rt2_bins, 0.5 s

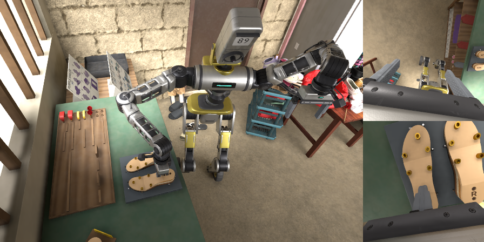R 452 -315 862, 2 -9 -100, -97 -26 0, 0. L 412 231 1230, 0 0 -100, 0 -100 0, 110. Base. Camera 983 -289 1787, -69 7 -72, 4 100 6

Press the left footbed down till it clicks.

0 135 101 114 132 130 127 255 128 128 128 128 128 128 0 128 128 128
